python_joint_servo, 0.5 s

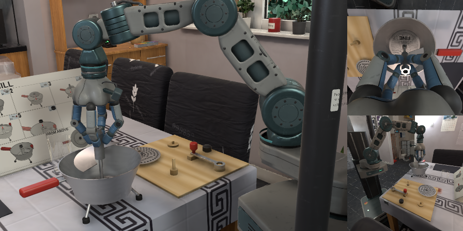R joints -14 -50 29 76 0 73 -5, 420 446 188, 1 2 -100, 36 93 2, 19, tips 0 -18 156, 19 0 157, 0 19 157, -19 0 157. Torso joints 527. Camera -532 543 550, 91 -28 -31, -31 -95 -3
arm.servo_j([-0.241, -0.876, 0.514, 1.329, 0.006, 1.274, -0.086])
arm.gripper.move(0.019)
arm.move_thumb(0.000, -0.018, 0.156)
arm.move_index(0.019, 0.000, 0.157)
arm.move_middle(0.000, 0.019, 0.157)
arm.move_ring(-0.019, 0.000, 0.157)
torso.move(0.527)

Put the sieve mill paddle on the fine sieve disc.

arm.servo_j([-0.194, -0.927, 0.582, 1.454, -0.014, 1.059, -0.064])
arm.gripper.move(0.004)
arm.move_thumb(0.000, 0.001, 0.146)
arm.move_index(-0.013, 0.001, 0.136)
arm.move_middle(0.000, -0.013, 0.135)
arm.move_ring(0.012, 0.001, 0.136)
